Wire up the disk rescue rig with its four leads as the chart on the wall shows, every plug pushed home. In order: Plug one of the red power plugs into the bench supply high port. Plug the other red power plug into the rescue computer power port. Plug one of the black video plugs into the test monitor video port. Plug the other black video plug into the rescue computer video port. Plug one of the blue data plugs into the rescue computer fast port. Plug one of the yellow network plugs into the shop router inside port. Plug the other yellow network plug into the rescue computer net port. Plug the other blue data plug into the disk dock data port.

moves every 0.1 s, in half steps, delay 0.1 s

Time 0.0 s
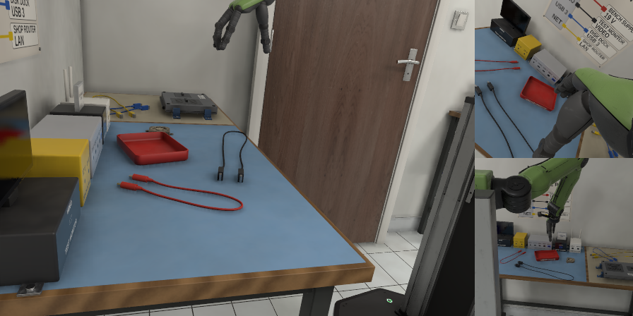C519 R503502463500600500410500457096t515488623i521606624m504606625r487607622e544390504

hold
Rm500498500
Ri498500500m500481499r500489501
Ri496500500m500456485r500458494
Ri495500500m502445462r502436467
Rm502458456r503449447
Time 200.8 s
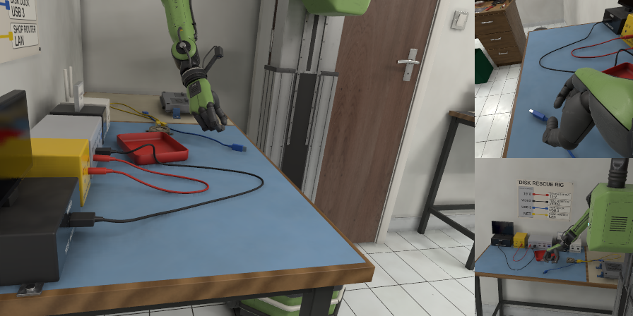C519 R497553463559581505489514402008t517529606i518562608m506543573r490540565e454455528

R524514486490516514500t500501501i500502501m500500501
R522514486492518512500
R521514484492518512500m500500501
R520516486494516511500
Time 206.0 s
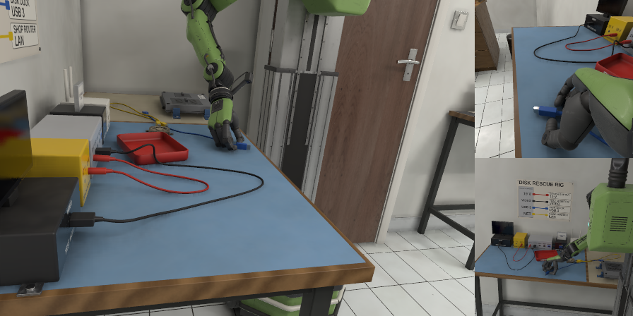C519 R505565464546588486468502405014t518527606i517567608m506544574r490540566e466479547

Rm500500501r500500501
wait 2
R492476501506498499500t500505500i501496500
R485454505512494500500t500503499i501497499m500500499r500500499
R469448508521496504500t500503500i500497500m499500500r499500500
R461456509528500511500t500500499i500499500r500500499
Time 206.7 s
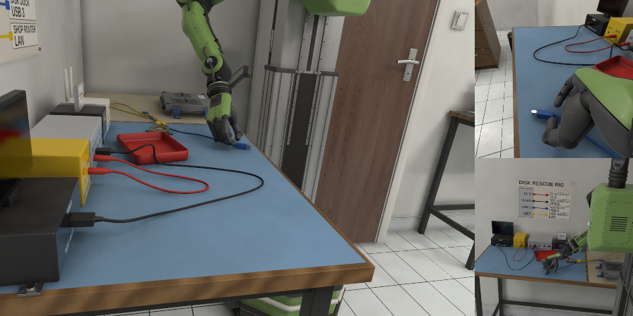C519 R504561465546588491470506405009t518530606i518564608m506544574r490540566e461471542

R467466510526510522500t500502499i500497499m500500499r500500499
R479474510516516530500t500498500i500499500m501500500r501500500
R490482512505516528500t500501500i500497499m500500499
R496488513500512520500t500500501i500500501m500500501r500500501
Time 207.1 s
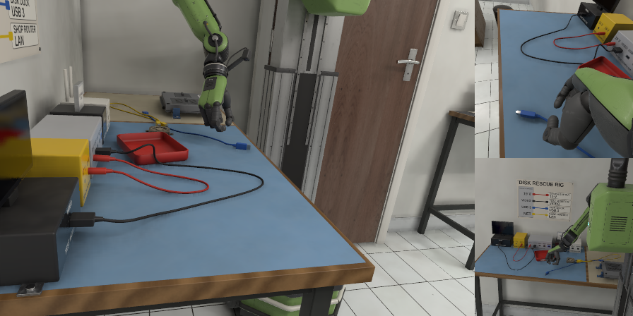C519 R496553467531595503461516409008t518530606i518563607m506543573r490540565e454451524

R499496508498508511500t500502500i500499500
Rt500501501i500501501
R500500500
hold
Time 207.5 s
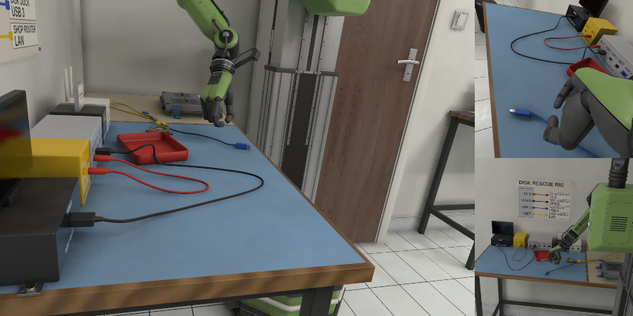C519 R496552469525597501456512411006t518531606i518562608m506543574r490540566e454453527

hold
R511508492497490492500t500500499i500499499
R521514484491482485500t500503498i500497498m500500499r500500499
R527518481487480484500t500501500i500499500m500500501r500500501
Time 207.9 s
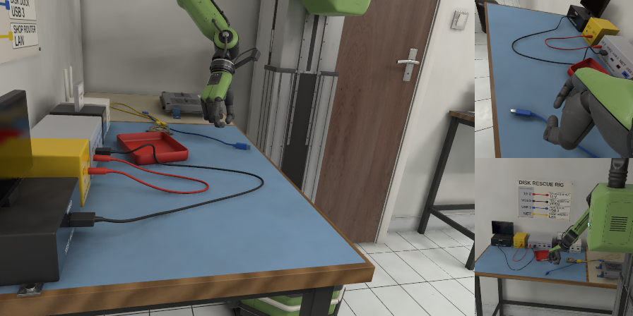C519 R497553468527596501458512410006t518532607i518563608m506543574r490540566e454454528

R527516481485482484500t500502499i500498499m500500499r500500499
R525516481483482485500t500503499i500496499m500500497r500500497
R525516481481482485500t500505498i501494498r500500497
R525518481479484486500t501505498m500500497r500500497
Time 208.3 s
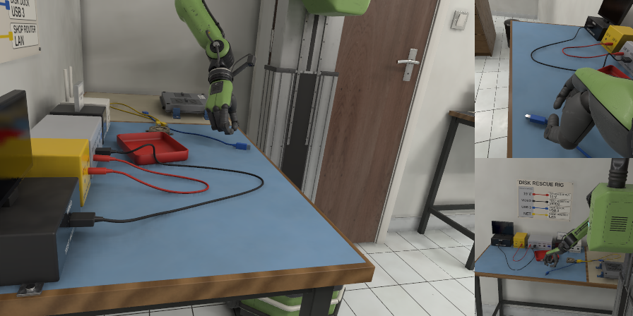C519 R502556464538593496473507404002t518534605i518560607m506543573r490540565e457464536

R523516482479486487500t500497502i500503502m500500502r500500503
R514518489484492493500i499505502
R508520497492500499500
R502518500496504501500m500500502
